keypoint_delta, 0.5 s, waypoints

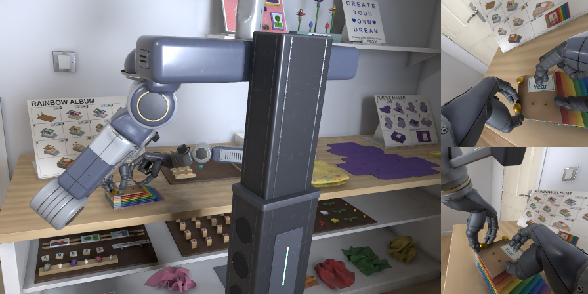R -250 486 1119, -58 73 -36, -80 -43 41, 31, tips 16 24 124, 24 70 125, 7 71 126, -10 40 66, -22 39 59. L -301 491 1048, 0 100 1, 88 1 -47, 29, tips 15 -25 124, 23 -69 125, 6 -69 125, -10 -40 66, -21 -40 59. Base. Camera 556, 2 30 95, 100 -6 0

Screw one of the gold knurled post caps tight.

R499505499510506497493497505t493490501i500500500m500500500r500500500l500500500 L500503501498499505503499490t500497500i500504500m500504500r500500500l500500500 B500500500
